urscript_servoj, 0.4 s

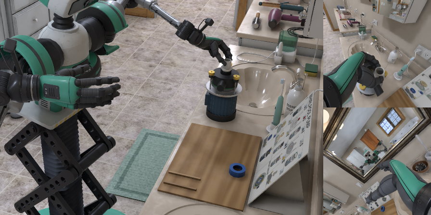R joints 21 52 40 117 -80 67 -111, 426 -334 585, 31 95 -4, 95 -31 6, 96, tips 15 -12 123, 21 106 124, 4 106 125, -13 107 122, -28 104 102. L joints 72 113 -76 131 36 -64 142, 416 525 285, 67 -1 -74, -3 -100 -1, 26, tips 16 -25 124, 24 -67 125, 7 -66 125, -10 -43 56, -22 -42 51. Torso joints 282. Base. Camera 1015 -1106 1077, -41 75 -51, 87 50 4
servoj([0.3590, 0.9008, 0.6911, 2.0382, -1.3967, 1.1748, -1.9419]) # right
rq_move(0) # right
set_thumb([0.015, -0.012, 0.123]) # right
set_index([0.021, 0.106, 0.124]) # right
set_middle([0.004, 0.106, 0.125]) # right
set_ring([-0.013, 0.107, 0.122]) # right
set_little([-0.028, 0.104, 0.102]) # right
servoj([1.2568, 1.9710, -1.3335, 2.2912, 0.6278, -1.1162, 2.4711]) # left
rq_move(186) # left
set_thumb([0.016, -0.025, 0.124]) # left
set_index([0.024, -0.067, 0.125]) # left
set_middle([0.007, -0.066, 0.125]) # left
set_ring([-0.010, -0.043, 0.056]) # left
set_little([-0.022, -0.042, 0.051]) # left
set_torso([0.282])
set_base([0.000, 0.000, 0.0000])

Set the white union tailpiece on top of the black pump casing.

servoj([0.3594, 0.9014, 0.6901, 2.0373, -1.3969, 1.1743, -1.9423]) # right
servoj([1.2418, 2.0228, -1.3639, 2.2221, 0.6237, -1.0520, 2.4743]) # left
rq_move(226) # left
set_thumb([0.018, -0.046, 0.118]) # left
set_index([0.022, -0.058, 0.123]) # left
set_middle([0.006, -0.055, 0.121]) # left
set_ring([-0.011, -0.042, 0.056]) # left
set_little([-0.021, -0.041, 0.051]) # left
set_base([0.000, 0.000, -0.0002])
